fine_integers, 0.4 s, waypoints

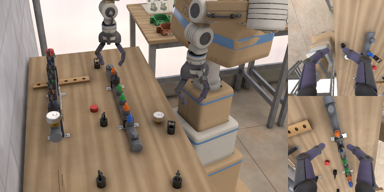R 382 -189 123, 0 0 -100, -85 53 1, 59, tips 0 -38 146, 0 37 147. L 289 272 180, 1 0 -100, 97 -24 1, 35, tips 0 26 146, 0 -26 147. Base. Camera 887 1036 840, -40 -73 -56, -88 47 1
38232,-18895,12297,15273,-27434,-84,5860,0,-3793,14591,0,3727,14654,28940,27182,17972,24690,19391,103,3503,0,2598,14594,0,-2564,14690,0,0,0

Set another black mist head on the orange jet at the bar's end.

38012,-28098,12266,7362,-30521,-73,5892,0,-3735,14603,0,3659,14662,28929,27126,18009,24687,19391,100,3525,0,2667,14593,0,-2625,14649,3,3,-1
